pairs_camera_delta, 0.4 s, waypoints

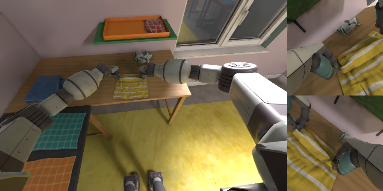R -5 -157 973, -4 49 87, -27 -85 46, 0, tips 21 53 151, 28 70 154, 6 67 153. L -241 -162 977, 1 48 88, -6 88 -47, 0, tips 24 -54 151, 30 -74 155, 6 -68 153. Base. Head -6 54. Camera 748, 0 -58 -81

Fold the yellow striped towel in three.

R: position x=+0 y=+9 z=+7 rotation rx=-3.0 ry=+0.7 rz=-0.5 thumb thumb_x=+4 thumb_y=+22 thumb_z=-10 index index_x=+1 index_y=-18 index_z=-7 middle middle_x=+0 middle_y=-7 middle_z=-3 | L: position x=-1 y=+9 z=+5 rotation rx=-3.0 ry=+0.1 rz=+0.2 thumb thumb_x=+1 thumb_y=-22 thumb_z=-10 index index_x=-1 index_y=+21 index_z=-8 middle middle_x=+0 middle_y=+5 middle_z=-3 | base forward=+0 left=+0 turn_left=+0.0 | head pan=+0.1 tilt=+0.0
